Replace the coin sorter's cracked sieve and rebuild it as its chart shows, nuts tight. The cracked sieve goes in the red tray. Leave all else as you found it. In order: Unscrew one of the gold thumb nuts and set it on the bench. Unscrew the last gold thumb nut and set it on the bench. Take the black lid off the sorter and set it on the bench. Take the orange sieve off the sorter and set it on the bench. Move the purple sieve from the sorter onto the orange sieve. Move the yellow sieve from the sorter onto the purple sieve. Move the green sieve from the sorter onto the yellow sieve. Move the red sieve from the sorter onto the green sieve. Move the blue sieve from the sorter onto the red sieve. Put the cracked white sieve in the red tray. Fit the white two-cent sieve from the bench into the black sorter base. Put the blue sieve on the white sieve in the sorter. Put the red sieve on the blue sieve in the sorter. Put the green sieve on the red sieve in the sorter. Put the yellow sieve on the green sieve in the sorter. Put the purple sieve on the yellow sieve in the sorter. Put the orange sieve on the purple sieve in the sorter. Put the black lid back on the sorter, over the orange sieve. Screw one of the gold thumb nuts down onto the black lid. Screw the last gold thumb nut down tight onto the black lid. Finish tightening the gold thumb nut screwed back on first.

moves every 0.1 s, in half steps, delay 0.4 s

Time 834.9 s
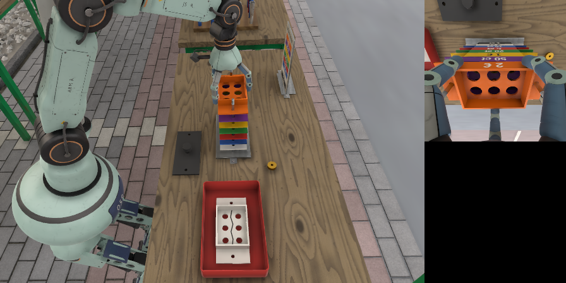C547 R506653449500600500552500585111t500435648i552525648m440534646e434562407

Rt500502500i497500500m505497501
R500498500t500499500i501501500m499500500
Rt500496500i503502500m497501500
R500494500t500494500i504503500m496502500
R500482500t500487499i516512499m490507500
R500466500t500490499i514512499m493505500
R495450497i510509499m499502500
R485444492
R460452479
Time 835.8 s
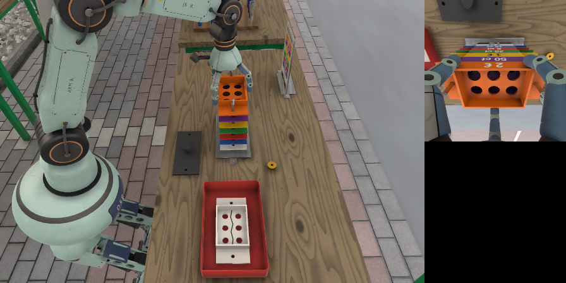C547 R506652449500600500552500585121t500430648i555528648m435536646e434562407

R433468466
R416490457
R410508450
R410526452
R415540455
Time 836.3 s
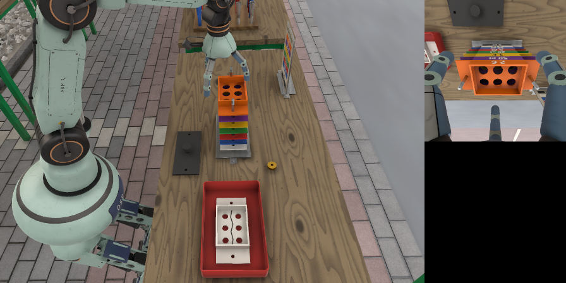C547 R500640445501600500552500585140t500422647i568539647m432539646e428559404

R428558461501498502500
R443574471
R468590483
R489600493
R500606500
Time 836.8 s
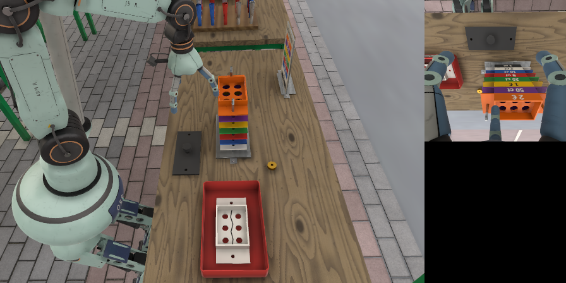C547 R476646433501600500552499586140t500422647i568539647m432539646e407553392

R501606502
R500600500
R500590500
R500570500
R500544500
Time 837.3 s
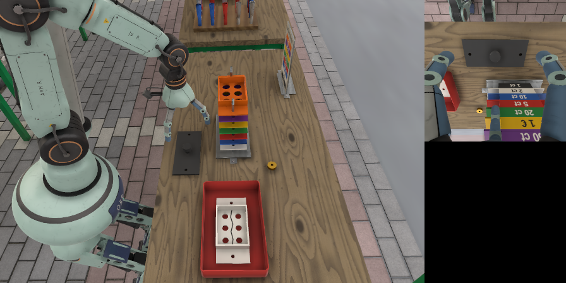C547 R470672430500600500551500586140t500422647i568539647m432539646e411553394

R499522498
hold
hold
hold
R501502502t500513500i490495500m511494500
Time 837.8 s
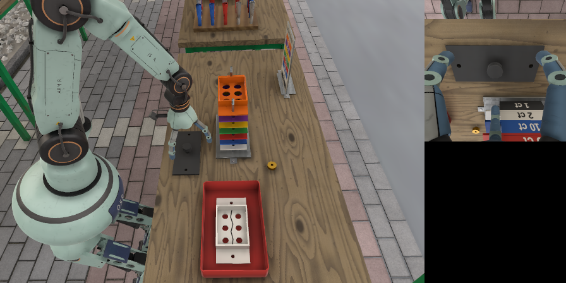C547 R470691430500600500551500586140t500422647i568539647m432539646e426558402

R501506502
R500512500i491495499m510494500
R499514498t500505499i492495499m510494500
R502518499t500504500i491495500m510494500
R502520499t500504500i490494500m510494500
R502518499t500506500i489494500m510494500
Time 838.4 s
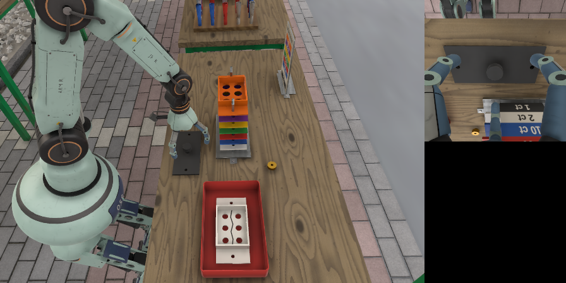C547 R470692430500600500551500586118t500433647i559534647m442534647e428558402

R502516499t500508500i490494500m510494500
R502514499t500509500i490494500m510494500
R500508500t500509500i490494500m510494500
Rt500508500i489494500m510494500
R500502500t500509500i489494500m510494500
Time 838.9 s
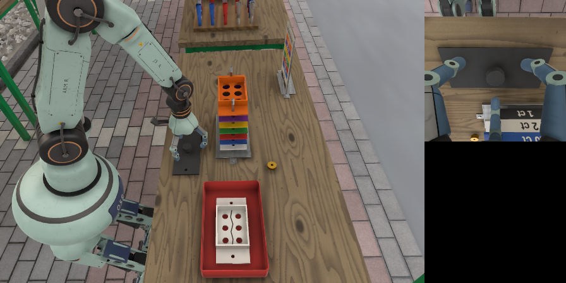C547 R470697429500600500551500586092t500441647i546526647m456526647e431560404

Rt500512500i489494500m510494500
Rt500512500i495497500m505497500
Rt500512500i495497500m504498500
Rt500506500i498499500
Rt500503499i493496498m507496498
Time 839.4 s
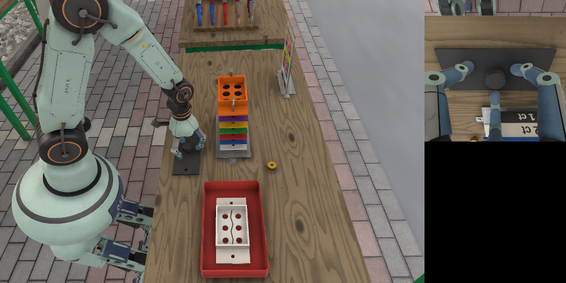C547 R470699429500600500551500586060t500454647i530517647m470517647e433561405

Rt500505500i495497500m504497500
Rm504498500
Ri497498501m503498501
Rt500505500i496498500m504498500
Rt500505500i500500499m504498500
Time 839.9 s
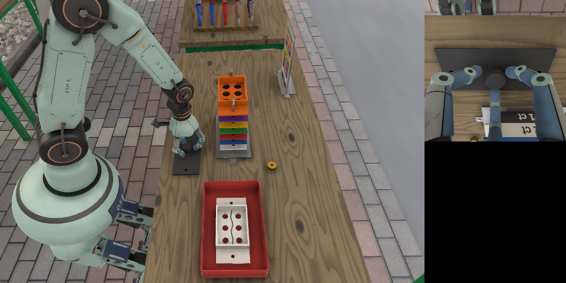C547 R470699429500600500551500586040t500467646i523513646m478513646e433561405

Rt500505500i501501500m505497500
Rt500505500m501500500
Rt500502499i498499499m502499499
Rt500505498i493496497m506496496
R500500500t500507496i489494495m511493494
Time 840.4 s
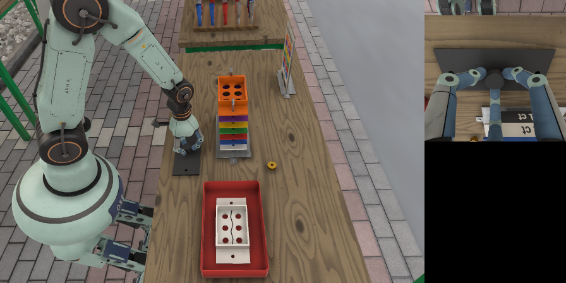C547 R470699429500600500551500586029t500475647i520511647m482510647e433561405

Rt500507497m510493495
Ri491495496
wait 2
R500482500
R500464500
R500438500
R502416501
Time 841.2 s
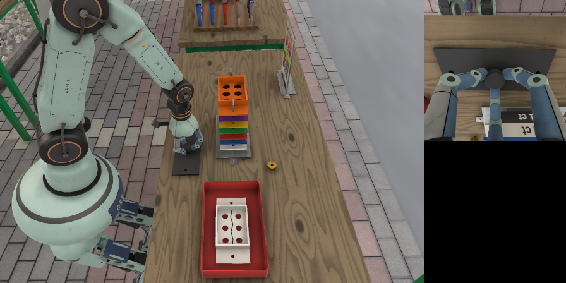C547 R470699429500600500551500586026t500477646i519511646m483510646e433561405

R505402503t500509497i489494496m511492495
R510396505t500510496i488493495m512492494
R517398507m513491493
R524396509i488493494
R529400514
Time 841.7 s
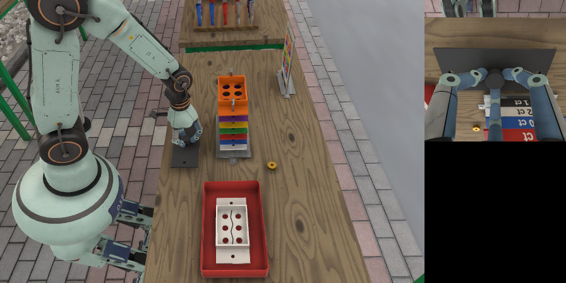C547 R471687429500600500551499586026t500477646i519511646m483510646e423557400

R534404517m513492493
R544408520
R554412525
R563422529
R573432532
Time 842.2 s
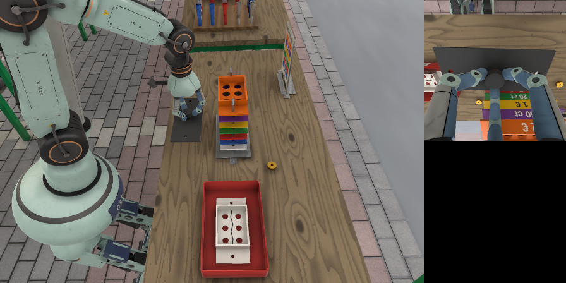C547 R476658432500600500551499586026t500477646i518511646m483509646e410553393

R580448536
R586462541
R581488538
R568514532
R543528518
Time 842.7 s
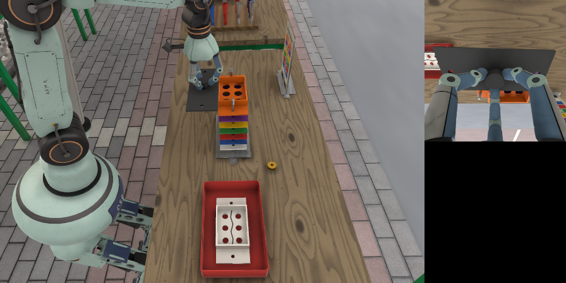C547 R491635439500600500551500586026t500477646i518511646m483509646e417555397

R517532507
R502520501
hold
hold
hold
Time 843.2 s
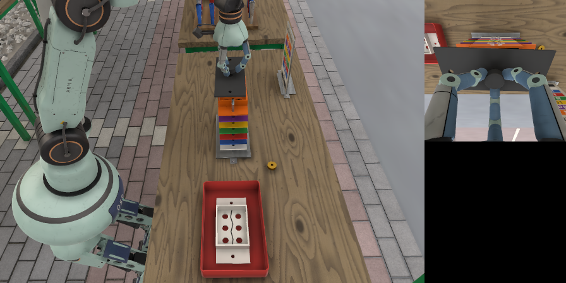C547 R510634448499600500551500586026t500477646i518511646m483509646e434562407

R501500502
R501504502500496500500
R501506502498494501500
R501508502
R501508502500500500500
R500510500
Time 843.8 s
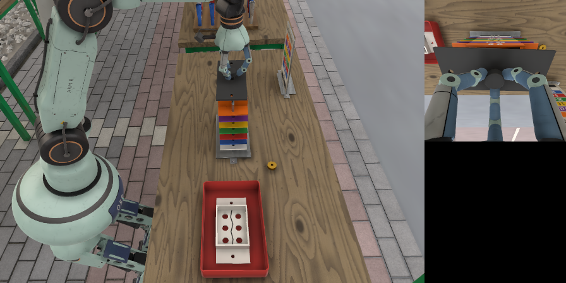C547 R510637448500600500551500586026t500477646i518511646m483509646e434562407

R499510498
R500510500
R500508500
R500508500
R500510500
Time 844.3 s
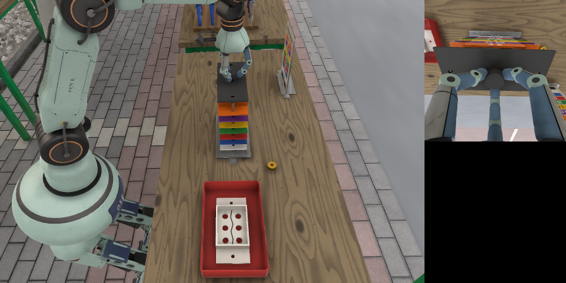C547 R511639448500600500549500587026t500477646i518511646m483509646e435562407

R500510500
R500508500t499511496i489493495m513491493
R500508500
R500510500
R500510500
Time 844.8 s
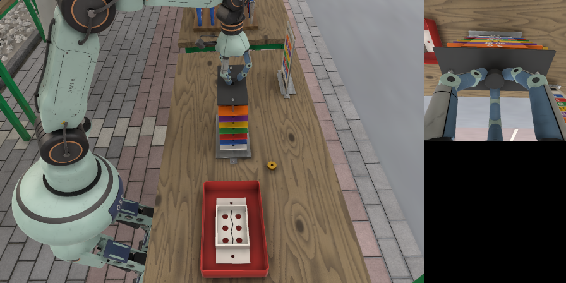C547 R511642448500600500549500587026t500477646i518511646m483509646e435563408

R500506500
hold
hold
Rt500506498i495496498m507495497
R500496500t500501500i499500500m501500500
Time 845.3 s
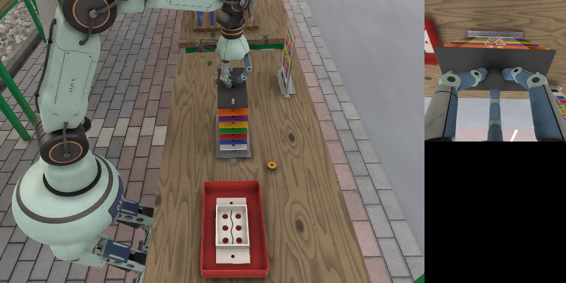C547 R511645448500600500549500587026t500477646i518510646m483509646e436563408

R500484500t500498500i502501500m498501500
R499470498t500496500i503502500m496502500
R501454498t500491499i508505499m490506499
R506448492t500493500i508504500
R521462473
R538482453m497502500
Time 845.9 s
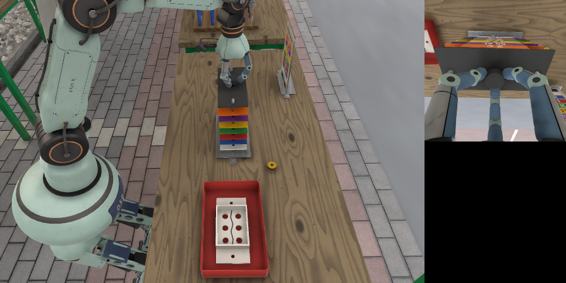C547 R511642448500600500549500587029t500475647i520511647m482510647e436563408

R552506436
R556526429
R555542427500502500500
R554554429
R550562437
